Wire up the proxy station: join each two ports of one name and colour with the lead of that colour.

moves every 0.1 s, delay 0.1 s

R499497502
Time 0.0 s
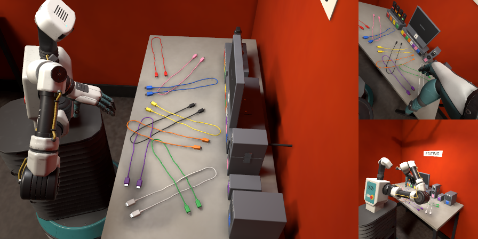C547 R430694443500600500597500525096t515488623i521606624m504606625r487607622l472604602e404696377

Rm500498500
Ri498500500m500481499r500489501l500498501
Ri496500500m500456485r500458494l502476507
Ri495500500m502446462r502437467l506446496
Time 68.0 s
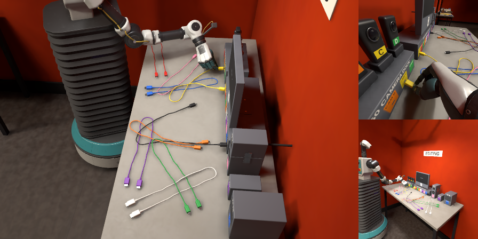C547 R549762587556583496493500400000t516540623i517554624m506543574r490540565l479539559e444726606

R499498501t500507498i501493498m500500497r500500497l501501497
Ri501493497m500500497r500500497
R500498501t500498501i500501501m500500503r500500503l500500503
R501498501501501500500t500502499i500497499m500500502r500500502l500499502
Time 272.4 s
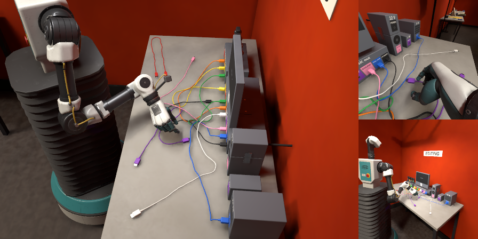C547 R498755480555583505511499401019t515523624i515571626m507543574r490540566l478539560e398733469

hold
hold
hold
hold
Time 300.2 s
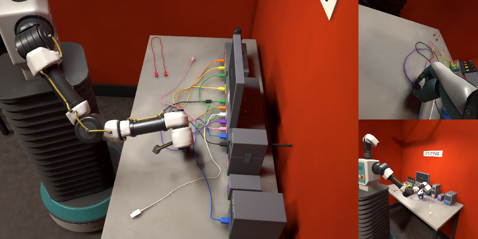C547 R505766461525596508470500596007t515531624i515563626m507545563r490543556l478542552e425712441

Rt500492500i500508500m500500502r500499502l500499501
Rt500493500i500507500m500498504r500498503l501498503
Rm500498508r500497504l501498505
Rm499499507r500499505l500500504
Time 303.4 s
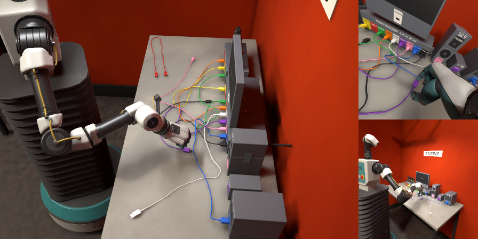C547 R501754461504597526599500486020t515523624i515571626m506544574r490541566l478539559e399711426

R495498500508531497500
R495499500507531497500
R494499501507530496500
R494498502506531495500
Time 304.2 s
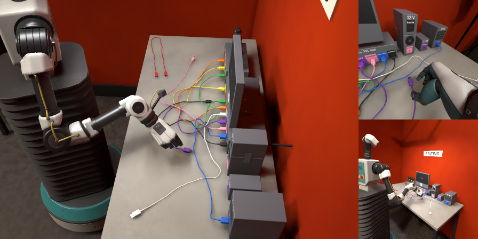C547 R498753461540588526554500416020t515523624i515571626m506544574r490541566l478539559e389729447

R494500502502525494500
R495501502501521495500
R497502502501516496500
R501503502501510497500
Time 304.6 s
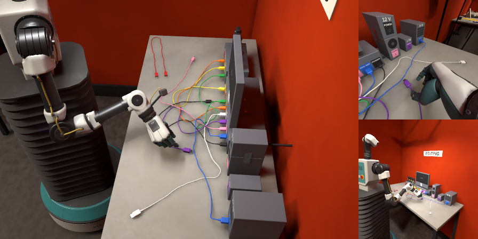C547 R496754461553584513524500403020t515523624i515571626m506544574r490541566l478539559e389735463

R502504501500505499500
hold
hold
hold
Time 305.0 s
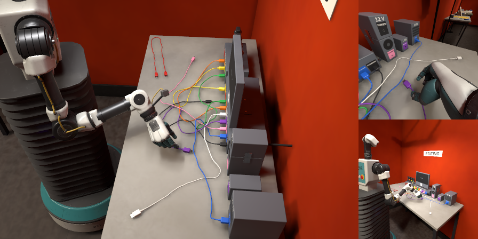C547 R497755461555583509517500401020t515523624i515571626m506544574r490541566l478539559e390736467

hold
hold
hold
R501499501
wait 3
R504502501500506499500t500501500i500499500
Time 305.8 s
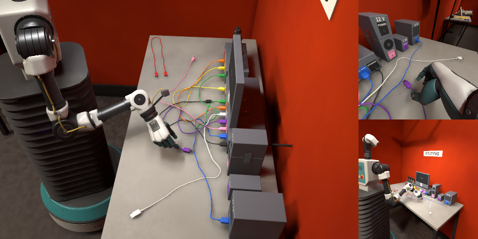C547 R497755461555583509517500401020t515523624i515571626m506544574r490541566l478539559e390736467

R508506501500512499500
R511508502500517500500
R512508502500520500500
R512509502500520500500
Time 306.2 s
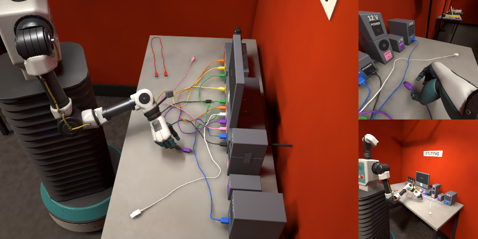C547 R500758461556583502503500400019t515524624i515571626m506544574r490541566l478539559e395737473

R511509501500518500500
R509509500500514500500
R507510500500510500500
R505511500500505500500
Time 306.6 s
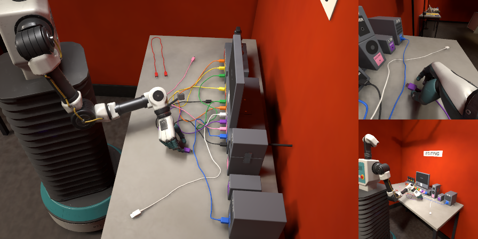C547 R505762460555583488478500402018t515524624i515571626m506544574r490541566l478539559e406735481

R503509501
R501505501
hold
R499498500
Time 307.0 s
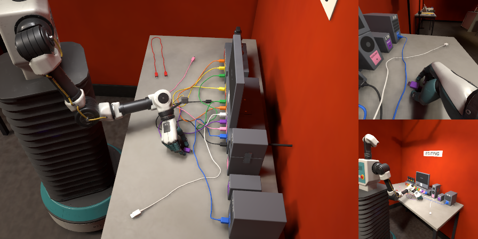C547 R507766460554583485474500403018t515524624i515571626m506544574r490541566l478539559e408734483

Rt500499500
hold
R499499501t500504500i500494500
hold
R499500501t500505500i500494500
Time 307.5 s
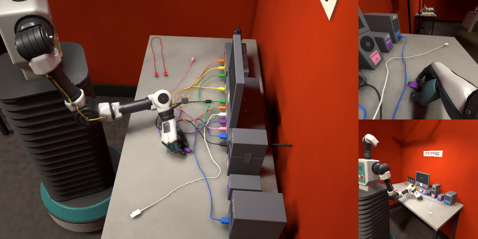C547 R507766460554583486474500403016t515525624i516568626m506544574r490541566l478539559e408734483

Rt499504500i500494500
Rt499504500i500494500
Rt499504500i500493500
Rt499505500i500493500
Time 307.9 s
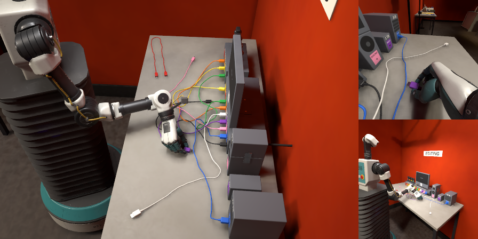C547 R507766460554583486474500403009t516529625i516561626m506544574r490541566l478539559e408734483

Rt500504499i501494498
R499498501t501511497i502489496m500500497r500500498l500501498
R498494501t501517494i503483493r500500497l501500497
R498487500t500516495i502486494m500500497r500500497l501501497
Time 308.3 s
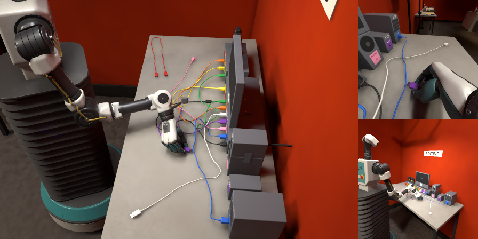C547 R506766460554583486474500403007t516530625i516559626m506544573r490541565l478539558e408734483

R499481499t500509497i501491497m500500497r500500497l501501497
R502477492t500507498i501493498m500500497r500500497
R507476480500499500500t501507498m500500497r500500497l500500498
R513478466500497499500m500500497r500500497l500500498
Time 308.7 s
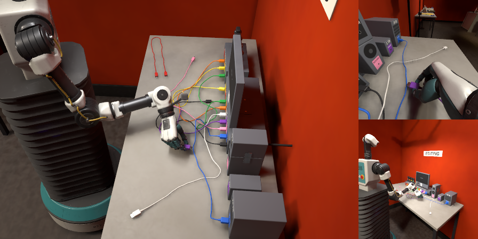C547 R507759458554583486474500403007t515530624i516560626m506544569r490541561l479540555e409734481

R518483455500495500500m500500497l500500498
R520490449500493500500m500500497r500501498l500501498
R520496447500493500500
R520501446499492500500t501510498i502490497m500500497r499501498
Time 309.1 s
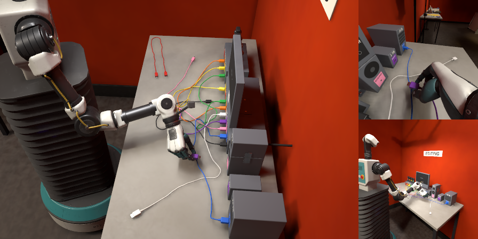C547 R515754439555583490482501402007t516530624i516559626m506544566r490541558l479541552e413730466

R520506448499493500500t501511497i502489496l500501499
R520509452500494500500t501513496i502487495r500501498
R521510458500495500500t501515496i502486495
R521508469500496499500t501517495i502485494m500501499r500501499
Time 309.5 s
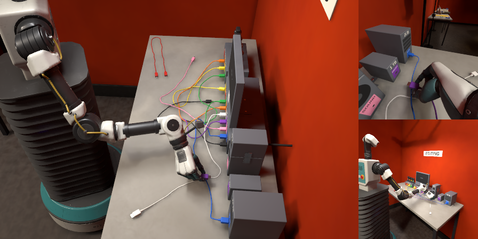C547 R523758418555583495491500400007t516530624i516559625m506544563r490542556l478542551e417723452

R522506480499497499500i503484494
R520504489
R515502496500499500500
R508500500
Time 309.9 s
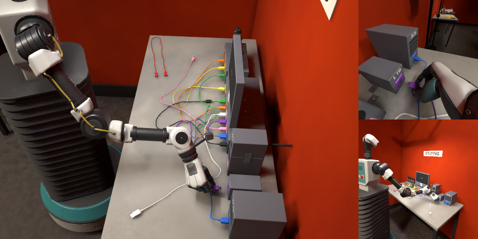C547 R532761410556583497495500400007t516530624i516559625m507546562r490543556l478542551e426718452

Rt501512496i501489496
R500498501t500508498i500493498
R499498501
Ri501493498m500499501
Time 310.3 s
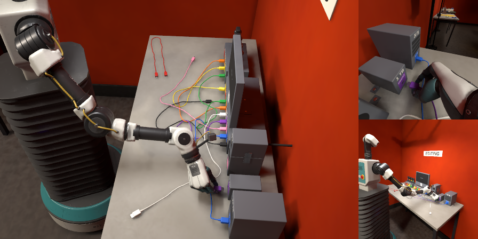C547 R534761410556583497495500400007t516530624i516559626m507546562r490543556l478542551e428717454

hold
hold
R498497501
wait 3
R500497501t501509498i502491497
R502496501499501500500
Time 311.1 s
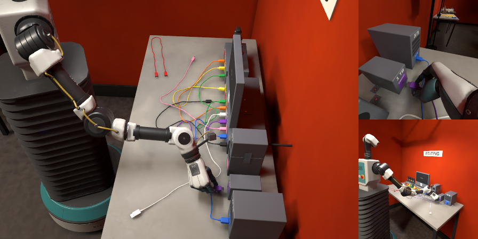C547 R534761410556583497495500400007t516530624i516560626m507545563r490543556l478542551e428717454

R504496502500502500500i501491497
R505497502m500501499
R504498501
R503498500
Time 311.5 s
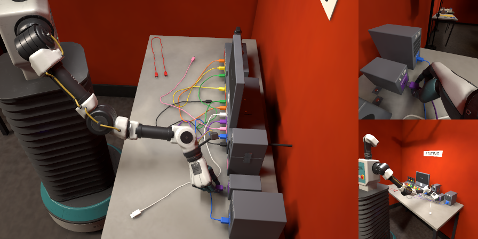C547 R535760411556583496493500400007t516530624i516559625m507545563r490543556l478542551e431715456

R501498500
R501497501
R502497501
R502497501
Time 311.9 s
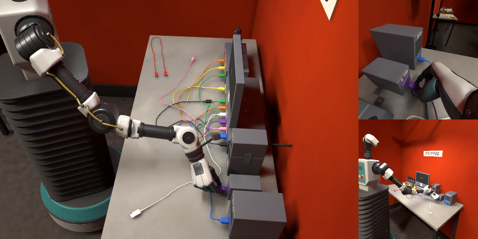C547 R537761411556583496493500400007t516530624i516559625m507546562r490543556l478542551e433714457

R502498500
R501498500
hold
R500497501t501512497i501490497
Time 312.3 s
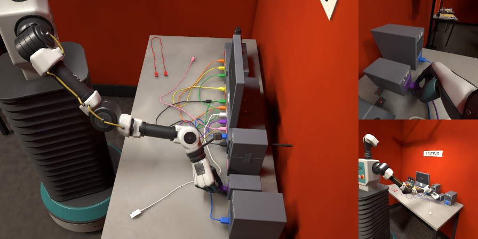C547 R538761410556583496493500400007t515530624i516559625m507546562r490543556l478542551e434713458

Rt502514496i502488496
Rt502516495i502486495
Rt503517495i503484494
R500498501t503520493i504481492
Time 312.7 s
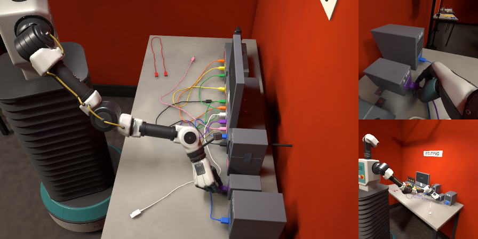C547 R538760410556583496493500400007t515531624i516559626m507546562r490543556l478542551e435713458

R501498501
R502497501
Rt503519494i501480492r500501500
hold
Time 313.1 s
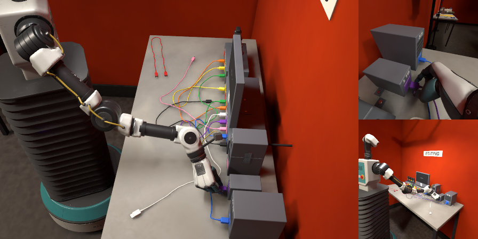C547 R538761410556583496493500400006t515532624i519560626m507546562r490543556l478542551e435713458

hold
hold
R501498502500501499500t505522492i504477491
R503498504501502498500t506529488i506471486
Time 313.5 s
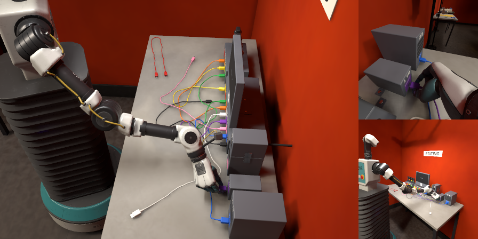C547 R538760410556583496493500400006t514531624i516559625m507545562r490543556l478542551e435713458

R504498505501502498500t506530487i506470485
R506498506502503498500t506531487i506468485
R507498506503503497500i506468484
R509498506503503497500
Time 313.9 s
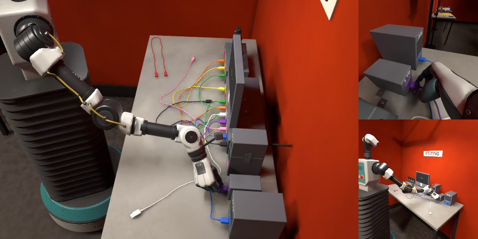C547 R539761411557582495489502401005t514532624i516560626m507545562r490543556l478542551e437712460

R510498506503503497500t507529488
R510497506503503497500
R508498505
hold
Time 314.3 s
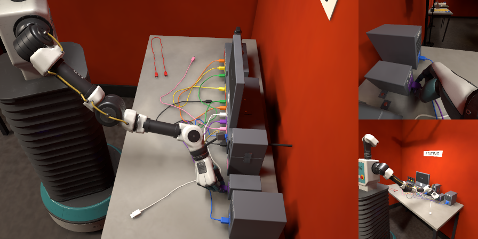C547 R540760412559581495484506402005t513533623i516561626m507545562r490543556l478542551e440710462

hold
Rt509529488i506467484
hold
Rt509524490i505471487
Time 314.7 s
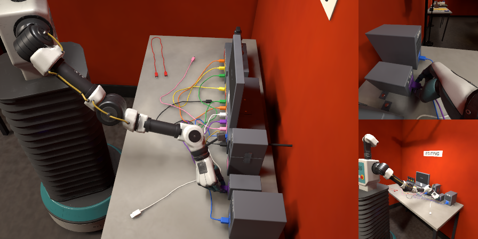C547 R541760411559581495483506402004t512534623i516561626m507545562r490543556l478542551e440710462

R502498504t504510497i502487496
R500498502t500499500i501500500
R499498501t500497500i500502500
R499497501t500495500i500503499
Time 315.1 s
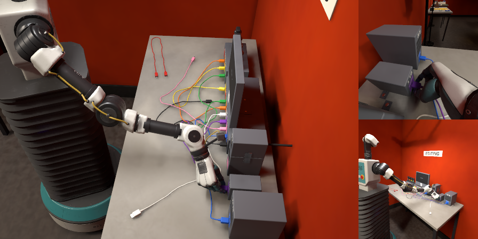C547 R541760411560580496484507402007t512533623i516564627m507545562r490543556l478542551e439710461

R497497501t502491501i500507499m500499504r500498503l501498502
R495496501t502493501i500506499m500500505r500499503l500499503
R488491501t502496501m500500506r500498507l500498506
R481486503i499500500m500500506r500499505l500499504
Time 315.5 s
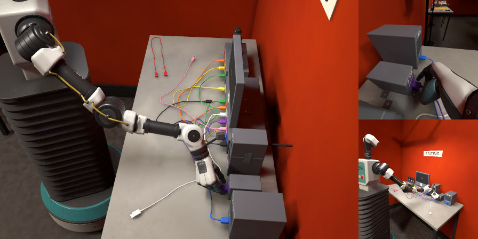C547 R540760412560580496484507402018t514525624i515571625m507545567r490542559l478541553e438711460

R476483513499496500500t501500500i500498500m500499505r500500504
R474483526499492500500i500498500m500499504r500500502l500500502
R478486539499488501500m500499503r500500502
R484489547499485501500
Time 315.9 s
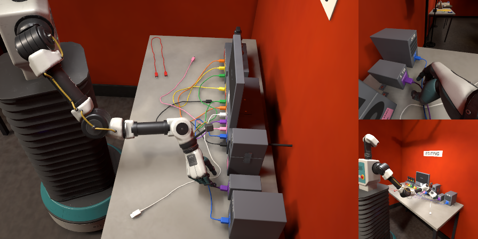C547 R531754419560580499491506401017t515525624i515570626m507544573r490541564l478539558e426719454

R489493552499483501500r500499501l501500501
R491495553499481501500r500499501
R493496553499480501500
R493498553499479501500l500500501
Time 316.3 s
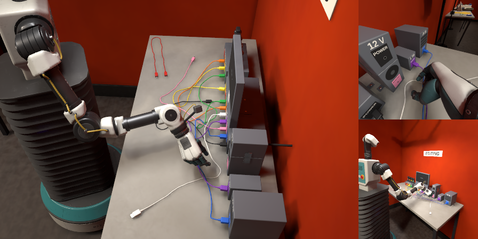C547 R527752440557581512515504401017t515525624i515570625m507543574r490540566l479539559e416725455

R493500553499479500500
R493501552499479500500
R493502551499480500500
R493503551499481500500
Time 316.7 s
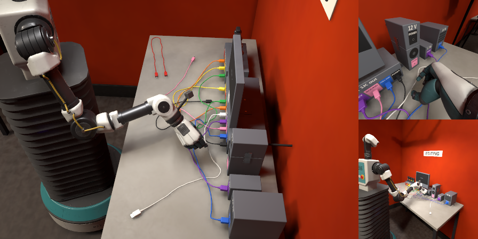C547 R524752462551582526543502410017t515525624i515570625m507543574r490540566l479539560e410730462

R493504549499484500500
R493504546499486500500
R494503540499489499500
R495503535499492500500
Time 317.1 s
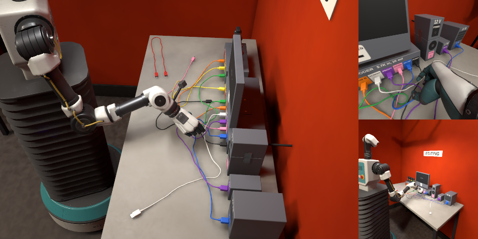C547 R521754481544582536562501421017t515525624i515570625m507543574r490540566l479539560e407734473

R497501522500496500500
R498499510
hold
R499499500
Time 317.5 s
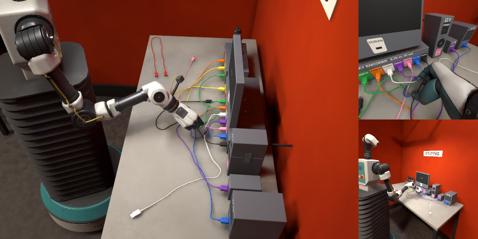C547 R521755489542583537566501425017t515525624i515570625m507543574r490540566l479539560e406735480

hold
B500501502
B502504511
B505510525
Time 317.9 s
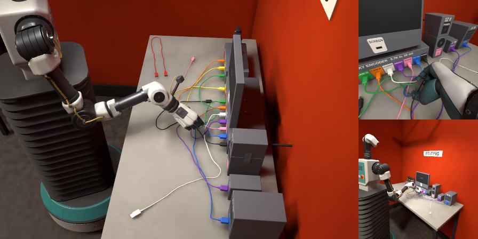C547 R521756490542582538566501425017t515525624i515570625m507543574r490540566l479539560e406735480

B508516539
B511522552
B512526561
B513529568
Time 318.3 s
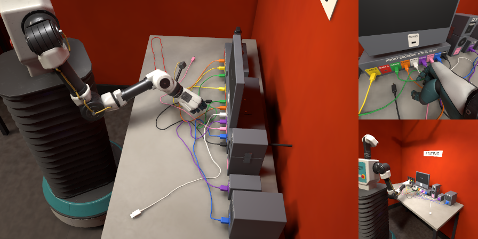C547 R525755519537582543575501434017t515525624i515570625m507543574r490540566l479539560e411735492

B514530572
B514530573
B513529569
B512527564
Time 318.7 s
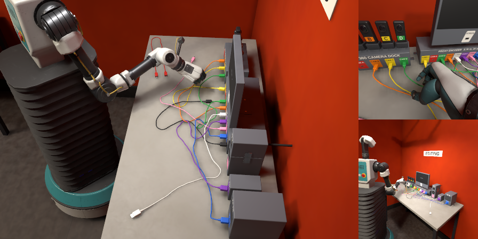C547 R525756568527583550588501452017t515525624i515570625m507543574r490540566l479539560e419735517

B510523556
B508518543
B506512530
B503506515
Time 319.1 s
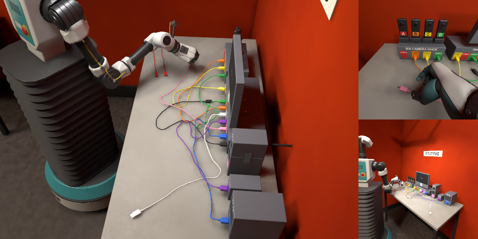C547 R517755603519583553594501466017t515525624i515570625m507543574r490540566l479539560e421735537

hold
hold
hold
hold
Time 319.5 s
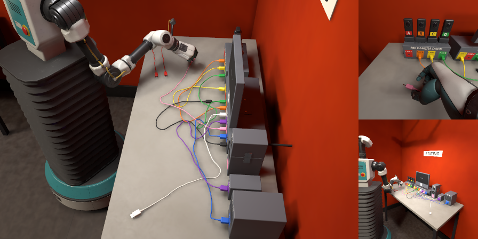C547 R516756605518582554594501467017t515525624i515570625m507543574r490540566l479539560e421735540

hold
hold
hold
hold
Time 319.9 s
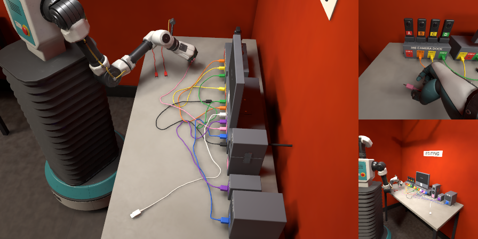C547 R516755606518582554594501467017t515525624i515570625m507543574r490540566l479539560e421735541

R503506504500501500500t500501500i500498500
R506514509499502500500t501507499i501493499m500500499r500500499l500500499
R507519511499503499500t500504499i500495499m499500500r500501500
R506519510499503499500t500499500i499501500l501500500
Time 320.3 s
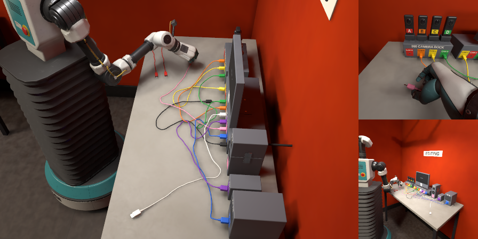C547 R518759608519583553594501466011t515528624i516566625m507543573r490540566l478539559e421735543

R503516507m500500501r500500501
R502511503
R500506500i500501500
hold
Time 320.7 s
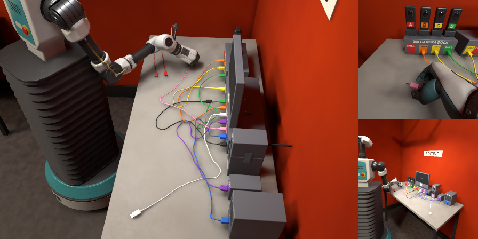C547 R520766610520583552593500464015t515526624i515568625m506543574r490540566l479539560e421734547

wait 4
R499499501t499499501
hold
hold
hold
R500500502t500506500i500496500
hold
R500501502t500506499i500496500
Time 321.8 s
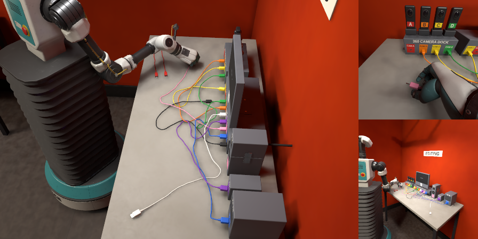C547 R520766611520583552593500464012t516528625i515566625m507543574r490540566l479539560e422734547

Rt499506499i500496500
Ri500496500
Rt499504500i501495500
Rt499504500i501495500
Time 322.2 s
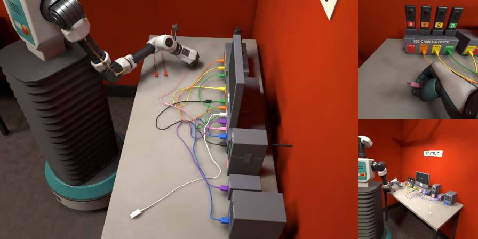C547 R520766611520583552593500464004t516533624i515562626m507543574r490540566l479539560e422734547

R499498500t499503499i500497499
R499491499t500509497i501491497m500500498r500500498l500500498
R500482495500501500500t500514495i502486495m500500497r500500497
R502474482500503500500t500508497i501492497m500500497l500500497
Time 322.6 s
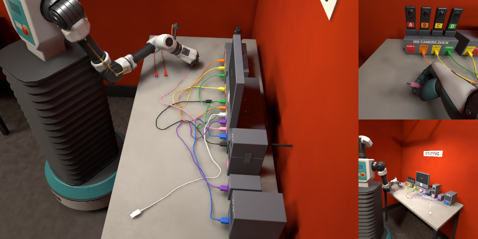C547 R520765610520583552593500463002t516535624i516560625m507543573r490540565l479539558e422734547

R503473466500506500500t500506498i501494498m500500497r500500497
R504477452500509500500t501506498m500500497r500500497l500500498
R505483444500512500500m500500497r500500497l500500498
R506488440500514500500m500500497r500500497l500501498
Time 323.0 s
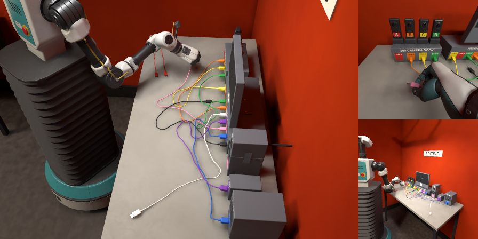C547 R522756595525583550589500454002t515534624i516560625m507544569r491540562l479539556e424734538

R506492440500514500500t501507498i501493498m500500497r500500497l501501498
R506496443500513499500t501509497i501491497m500500497l500501498
R505499447500511500500t501507498i501494498m500500497r499501498l500501498
R504500454500508500500
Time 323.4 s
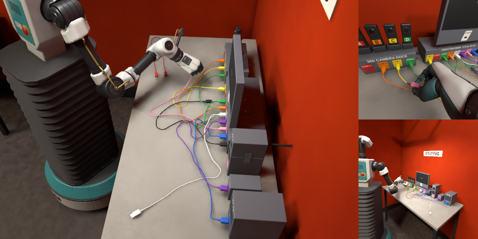C547 R525754571535583544579500438002t516535624i516560625m507544566r491540558l479541553e427731516

R504500463499506500500m500501498
R502500479r500502499
R501499493
hold
